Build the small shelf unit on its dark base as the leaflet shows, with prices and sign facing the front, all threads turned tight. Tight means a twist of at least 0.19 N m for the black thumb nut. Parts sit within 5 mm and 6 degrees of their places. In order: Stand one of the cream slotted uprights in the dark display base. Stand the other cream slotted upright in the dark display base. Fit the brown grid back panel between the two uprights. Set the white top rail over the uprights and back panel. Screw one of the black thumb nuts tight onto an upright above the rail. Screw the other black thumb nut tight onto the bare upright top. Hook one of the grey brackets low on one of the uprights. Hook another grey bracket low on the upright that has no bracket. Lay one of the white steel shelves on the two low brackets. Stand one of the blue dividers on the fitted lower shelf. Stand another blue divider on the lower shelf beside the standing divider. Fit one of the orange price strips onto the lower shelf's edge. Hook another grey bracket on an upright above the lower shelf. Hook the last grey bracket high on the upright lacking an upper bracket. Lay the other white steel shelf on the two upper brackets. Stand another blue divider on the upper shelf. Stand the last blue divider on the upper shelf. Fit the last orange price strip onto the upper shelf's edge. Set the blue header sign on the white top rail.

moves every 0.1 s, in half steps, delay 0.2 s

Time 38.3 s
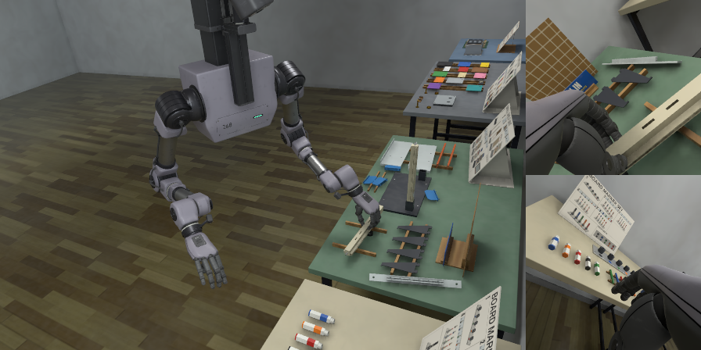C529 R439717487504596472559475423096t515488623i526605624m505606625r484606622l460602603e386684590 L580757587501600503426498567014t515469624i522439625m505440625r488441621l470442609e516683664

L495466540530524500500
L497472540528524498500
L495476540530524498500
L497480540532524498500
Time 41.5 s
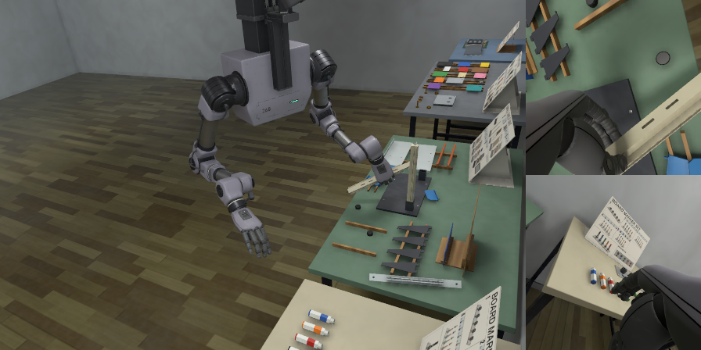C529 R475717518504596472559475423096t515488623i526605624m505606625r484606622l460602603e420684620 L615743658533559573479429567014t515469624i522439625m505440625r488441621l470442609e551678701

B497518500
hold
hold
hold
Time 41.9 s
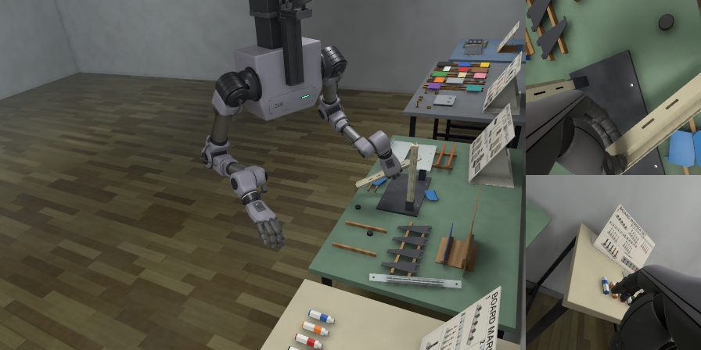C529 R485717527504596472559475423096t515488623i526605624m505606625r484606622l460602603e431684629 L624743666533559573479429567014t515469624i522439625m505440625r488441621l470442609e562678711

hold
hold
hold
hold
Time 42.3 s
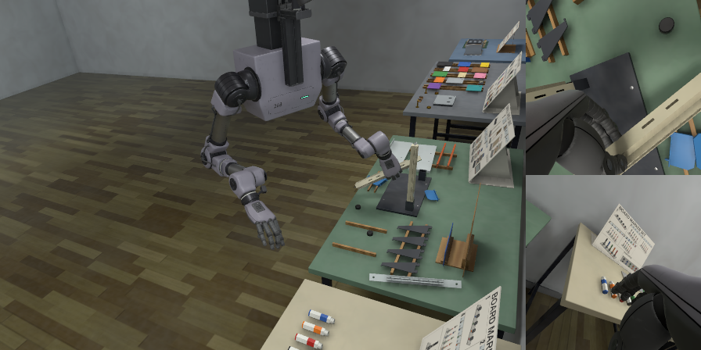C529 R484717526504596472559475423096t515488623i526605624m505606625r484606622l460602603e431684629 L624743665533559573479429567014t515469624i522439625m505440625r488441621l470442609e562678711

L504498504506504500500
L507498509512508501500
L511500511520512501500
L513500515526516502500
L517498517530520502500
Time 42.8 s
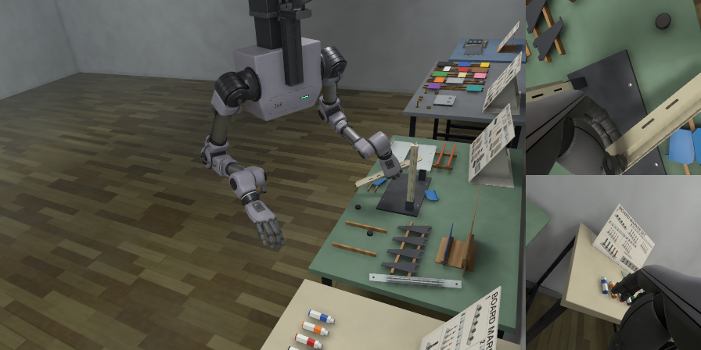C529 R484717526504596472559475423096t515488623i526605624m505606625r484606622l460602603e431684629 L624743666535556575481426565014t515469624i522439625m505440625r488441621l470442609e562678710

L519496519530522502500
L519494517530522502500
L517494517532522502500
L517492517532520502500
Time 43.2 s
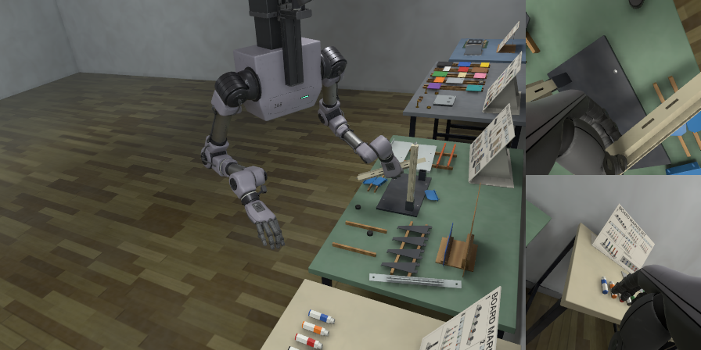C529 R484717526504596472559475423096t515488623i526605624m505606625r484606622l460602603e431684629 L628742670545541579490414551014t515469624i522439625m505440625r488441621l470442609e562681706

L517492517532520502500
L519490517532522502500
L519490515532522504500
L519488515532520504500
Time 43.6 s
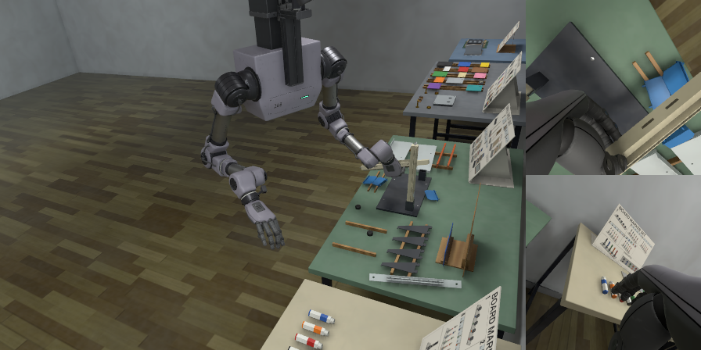C529 R484717526504596472559475423096t515488623i526605624m505606625r484606622l460602603e431684629 L633740674557524579498405530014t515469624i522439625m505440625r488441621l470442609e561683702

L519488517532520504500
L519488519532520504500
L519488519532520502500
L519486517532520502500t501472489m500512494r500504499
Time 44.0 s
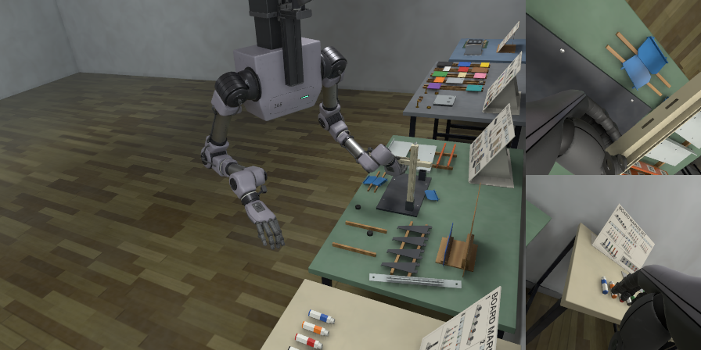C529 R484717526504596472559475423096t515488623i526605624m505606625r484606622l460602603e431684629 L637737677568508572504400507014t515469624i522439625m505440625r488441621l470442609e561684700

L519486517532520504500
L519484517532520504500
L521484517534520504500
L521484517534520504500
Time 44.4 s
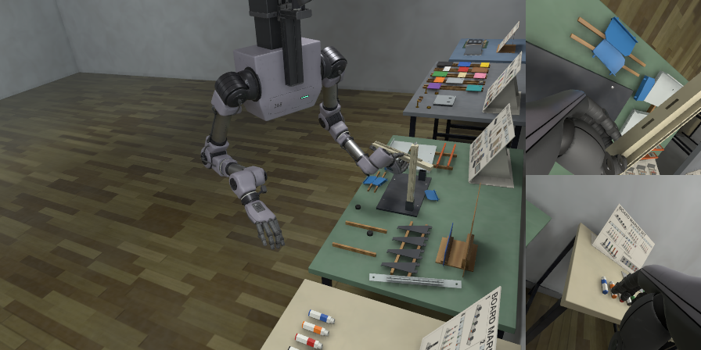C529 R484717526504596472559475423096t515488623i526605624m505606625r484606622l460602603e431684629 L641734680579494562506402483014t515469624i522439625m505440625r488441621l470442609e562684701

L521484517532518502500
L521484519532518502500
L521484519534518502500
L521484517534518502500
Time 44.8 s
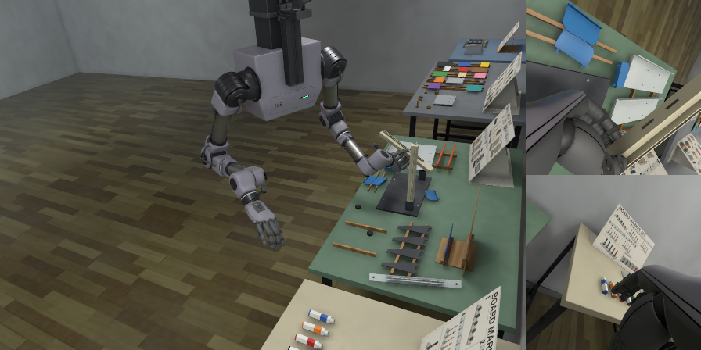C529 R484717526504596472559475423096t515488623i526605624m505606625r484606622l460602603e431684629 L646730684587483547504409459014t514469624i522439624m505440625r488441621l470442609e563683703

L521484517534518502500
L521484517534518504500
L521484517534518504500
L521486515534518502500
